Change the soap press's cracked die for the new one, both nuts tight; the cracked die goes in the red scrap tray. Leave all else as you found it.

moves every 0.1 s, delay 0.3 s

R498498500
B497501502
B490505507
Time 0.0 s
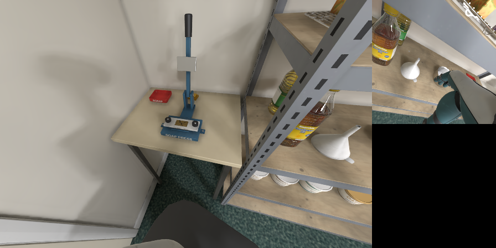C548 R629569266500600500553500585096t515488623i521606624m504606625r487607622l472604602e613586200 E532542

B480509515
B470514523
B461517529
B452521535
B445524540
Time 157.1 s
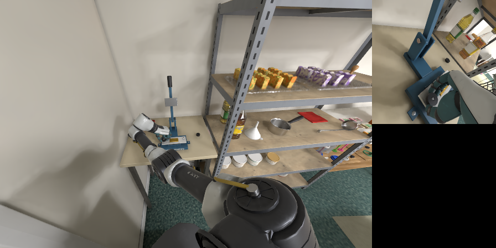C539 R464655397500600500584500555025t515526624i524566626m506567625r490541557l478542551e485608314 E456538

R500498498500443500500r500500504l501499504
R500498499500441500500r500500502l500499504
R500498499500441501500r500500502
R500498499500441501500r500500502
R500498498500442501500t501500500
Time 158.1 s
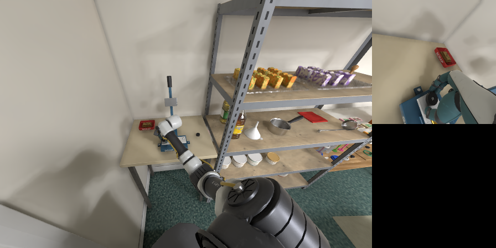C539 R464655397501600500424500565033t515523624i524570626m506571625r490540566l478539559e520625314 E456538

R500497498500486501500t499499500m500496500
R500497499500511500500t499501499i500498499m500501500
R500498499499533499500t499508498i500494499m500498499l501500500
R501498498499546500500t500514497i499492499m500495498r500500497l501500498
R500499498500552500500t502517496i498491498m499492497
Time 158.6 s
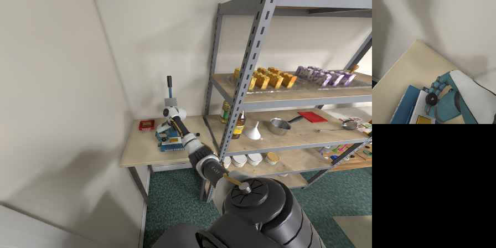C539 R464655397500600501400500502024t516526625i524566625m506565625r490540566l478539559e518613326 E456538

R500499499500554500500r500500497l501500497
R499499499500556500500i498490497r500500497
R500499499500557500500t503515496r500500497l501500498
R500499499500558499500r500500497l500500498
R500499499500558499500
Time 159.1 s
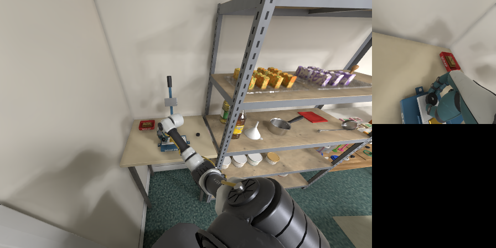C539 R464655397500600499428500569021t515528624i524564626m506565625r490540563l479539557e519625314 E456538

R500499499500559498500r500501497l500500498
R500498499500559499500
R500498498500556499500
R500498498500550499500r499501498l500501499
R500498498499545499500
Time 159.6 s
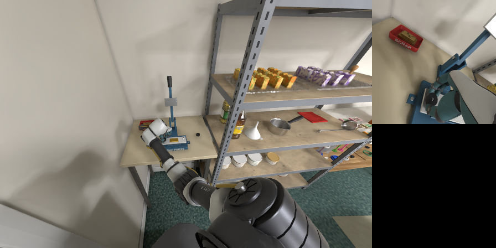C539 R464655398499600500518500598021t515528624i524563625m506565625r490540559l479539554e501625307 E456538

R500498499499539499500
R500498498500532500500r500502499l500501499
R500498498500519500500
R500498498500508500500
hold
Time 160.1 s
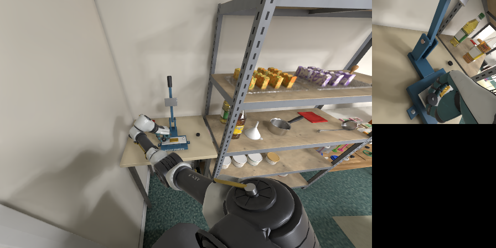C539 R464655398500600500585500552021t515528624i524563625m506565625r490542556l478540552e485607315 E456538

hold
R500498498500492500500t503512497i499493498m500495498
R500499498500483500500t501504499i500498499m500498499
R500499498500472500500t500499500i500501500m500501500
R500498499500465500500t499497500i500503500m500503500
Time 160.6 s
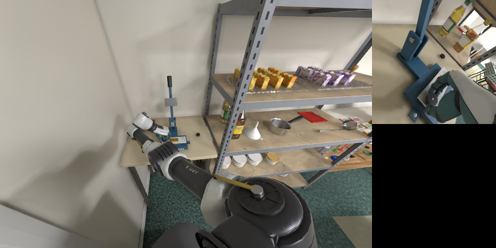C539 R464655398500600500593500537021t515528624i524563625m506565625r490543556l478541551e481599318 E456538

R501498499500459500500t499495500i500504500m500505500
R501498499501452500500t499494500i500507500m500506500r500498504l500500503
R501499498500446501500t499496500i500505500m500503500r500499503l500499503
R500498498500443500500t500499500m501501500r500498506l501498506
R500497499500441500500r500499504
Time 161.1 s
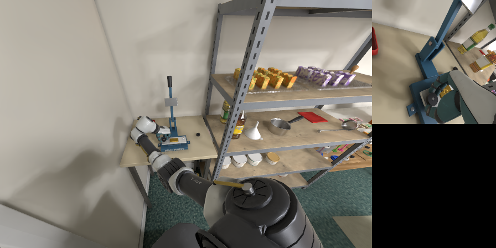C539 R464655398500600499565500576028t516525624i524567625m506568625r490543556l478541551e490616310 E456538

R500498499501442501500r500500504l500500503
R500498499500441501500r500500502l500500502
R500498499500442501500r500500502
R500497499500442500500t500505500i500495500m500495500r500499503l501500501
R500498499500444501500r500499502
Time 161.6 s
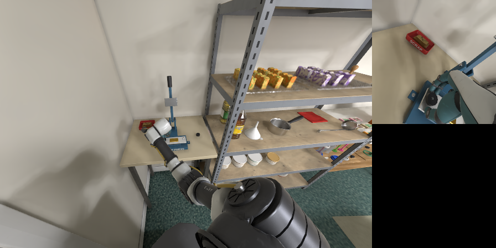C539 R464655398501600500474500597035t515522624i524572625m506572625r490541563l478539558e510627308 E456538

R500497499499446501500t500505500i500495500m500495500
R500497499499452501500t500504500i500495500m500495500
R500496499499461501500t500504500i500495500m500501500
R500497498500485501500t499500500i499494500m500501500
R500498498500511500500t499506498i499498499m500497499
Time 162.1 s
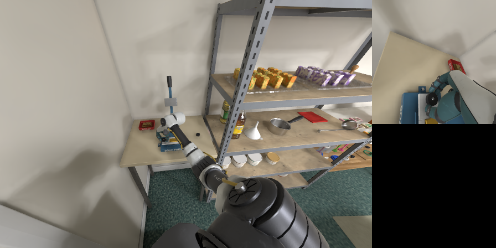C539 R464655397501600501406501533026t515526624i524567625m507567625r490540566l479539559e521619320 E456538

R500499498500534500500t499512496i499496498m500493498r500500497l500500498
R500498499500546500500t501512497m500495498
R500498499500553500500i499495498m499495498r500500497l501500497
R500498499500554500500t502512497i499494498m499494498r500500497
R499498499500556500500t502514496i499493498m499493498r500500497l501501498
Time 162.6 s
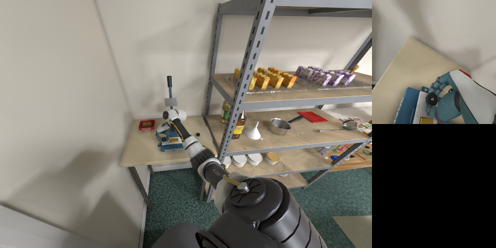C539 R464655397500600500402500521022t515527624i524564625m507565625r490540565l479539559e520617323 E456538

R500497499500557499500t502516496i499492498m500492498r500500497l500500498
R500497499500558499500r500500497l500500498
R500498499500558499500i498493498m500492497l500500498
R500498499501559499500r500501498l500501498
R500498499500559499500
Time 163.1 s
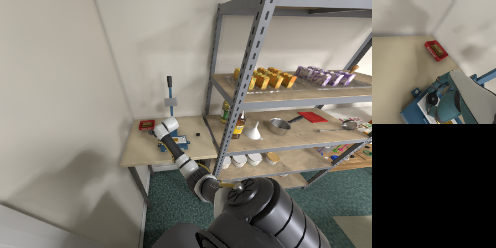C539 R464655397499600499460500591021t515528624i524564625m506565625r490540560l479540555e513627309 E456538

R500497499500556499500
R501497499500550499500r499501499l500501499
R501497499500545499500
R500497499500539500500
R501497498500532500500r500501499
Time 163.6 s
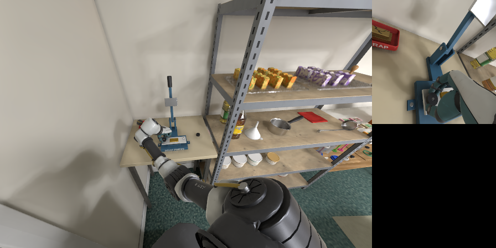C539 R464655398499600500555501584021t515528624i524564625m506565625r491541558l479541552e493619309 E456538

R501497498500519500500
hold
hold
hold
hold
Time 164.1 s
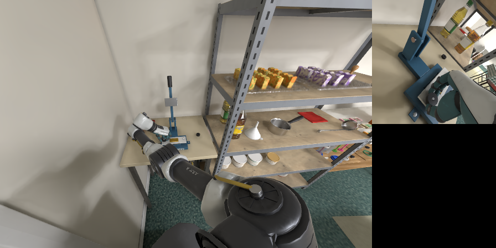C539 R464655397500600500592500538021t515528624i524564625m506565625r490542556l478542551e482600318 E456538

R500498498500492500500t502512497i499495499m500494498r500501499
R500498498500483500500t501504499i500498499m500498499r500501500
R500498498501472500500t500499500i500501500m500501500r500499500
R500498499501465500500t499497500i500503500m500503500r500499500
R501498499500459500500t499495500i500505500m500505500
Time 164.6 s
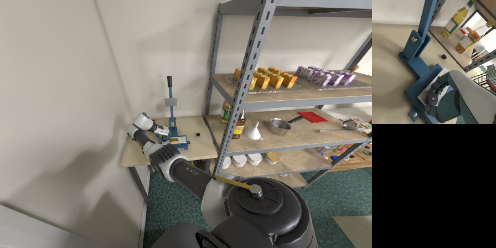C539 R464655397500600500590500543022t516528624i524564625m506565625r490543556l478542551e482601317 E456538

R501498498500453500500t498495500i500506500m500506500r500500503l500499501
R500499498500446500500t499497500i500504500m500503500r500499504l500498505
R500498498500443500500m500501500r500499507l500499504
R500497499500442500500
R500498499500442501500r500500504l500500502
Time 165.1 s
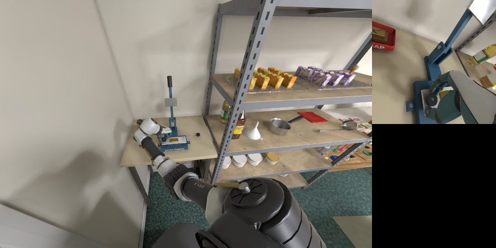C539 R464655397500600500543500590034t515522625i524571625m506571625r490541558l478541552e494620308 E456538

R499498499500442501500
R500498499500441501500r500500502
R500498499500442501500t500506500i500495500m500495500l501499503
R500498499500444501500
R499497499499446501500t500505500i500495500m500495500
